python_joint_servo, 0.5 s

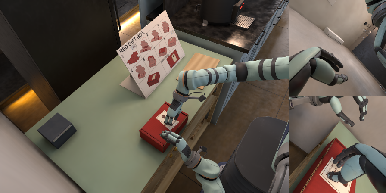R joints 59 15 -44 90 86 -89 8, 461 89 86, 0 0 -100, 13 99 0, 22, tips 12 22 105, 18 57 105, 4 57 105. L joints -3 34 -33 126 -86 -57 126, 431 204 161, 99 3 -17, -17 -5 -98, 16, tips 12 -25 105, 18 -53 105, 4 -54 105. Torso joints 221. Base. Camera 233 505 853, 42 -46 -78, -80 -60 -7
right.servo_j([1.038, 0.265, -0.763, 1.563, 1.495, -1.545, 0.142])
right.gripper.move(0.022)
right.move_thumb(0.012, 0.022, 0.105)
right.move_index(0.018, 0.057, 0.105)
right.move_middle(0.004, 0.057, 0.105)
left.servo_j([-0.056, 0.586, -0.572, 2.192, -1.507, -0.998, 2.200])
left.gripper.move(0.016)
left.move_thumb(0.012, -0.025, 0.105)
left.move_index(0.018, -0.053, 0.105)
left.move_middle(0.004, -0.054, 0.105)
torso.move(0.221)
base.move(0.000, 0.000, 0.000)

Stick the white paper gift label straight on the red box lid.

right.servo_j([1.017, 0.259, -0.771, 1.545, 1.480, -1.523, 0.112])
right.move_index(0.018, 0.057, 0.106)
right.move_middle(0.004, 0.056, 0.106)
left.servo_j([-0.054, 0.583, -0.572, 2.188, -1.508, -1.000, 2.201])
